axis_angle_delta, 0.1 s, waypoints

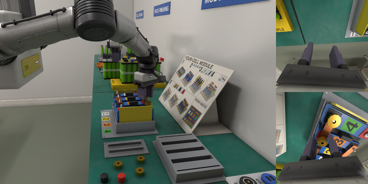R 568 -114 883, -1 0 -100, -81 -59 0, 33. L 460 199 989, 0 0 -100, -20 -98 0, 46. Base. Camera 413 -902 1164, 15 94 -32, 99 -15 2

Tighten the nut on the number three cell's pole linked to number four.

right position: 0.0 0.0 -0.1; rotation: 0.01 -0.01 1.00 30.0
left position: 0.0 0.0 0.0; rotation: 0.06 0.00 1.00 0.5
base: 0.0 0.0 0.0
